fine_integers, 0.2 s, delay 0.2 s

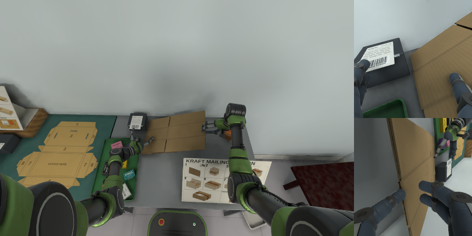R 592 -140 196, 8 72 -69, 6 69 72, 20, tips 0 -20 146, 12 17 147, -12 17 147. L 614 264 68, 95 -15 -29, -23 -94 -27, 125, tips 0 68 148, 12 -74 147, -12 -74 147. Base. Camera 103 4 977, 59 3 -81, 6 -100 0
59243,-14007,19579,1274,28454,12101,2020,0,-1986,14551,1151,1743,14674,-1152,1744,14674,61385,26368,6798,-24014,5400,-18258,12489,0,6791,14838,1151,-7408,14653,-1152,-7409,14653,0,0,0

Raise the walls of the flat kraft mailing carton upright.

59338,-14556,16724,1225,28360,12327,656,0,-828,14336,1152,1756,14669,-1151,1756,14669,60601,25150,5045,-23986,5612,-17748,12610,0,10436,12605,1151,-7410,14652,-1152,-7410,14652,-9,15,2
